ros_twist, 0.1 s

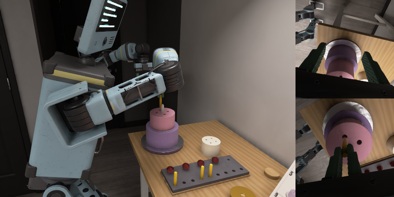R 433 71 1136, 0 0 -100, 98 -19 0, 11. L 403 287 1156, 0 -16 -99, 100 0 0, 70. Base. Camera 72 -913 1478, 27 91 -33, 96 -29 -1

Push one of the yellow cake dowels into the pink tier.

right_twist: {linear: {x: -0.004, y: 0.004, z: -0.045}, angular: {x: 0.00, y: 0.00, z: 0.00}}
right_gripper: {position: 0.008}
left_twist: {linear: {x: 0.000, y: 0.000, z: 0.000}, angular: {x: 0.00, y: 0.00, z: 0.00}}
left_gripper: {position: 0.070}
cmd_vel: {linear: {x: 0.000, y: 0.000}, angular: {z: 0.00}}
